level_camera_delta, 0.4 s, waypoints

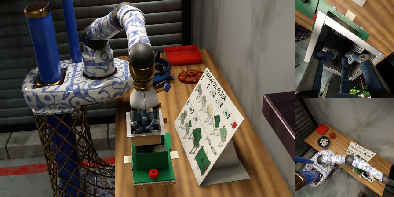R -48 661 1001, -2 100 4, 10 4 -99, 6, tips 0 -18 146, 3 5 145, -7 5 143. Base. Camera 939, -3 49 87, 100 6 0

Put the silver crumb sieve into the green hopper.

R499521495499500500494t500516492i485487487m513492492 B500500500
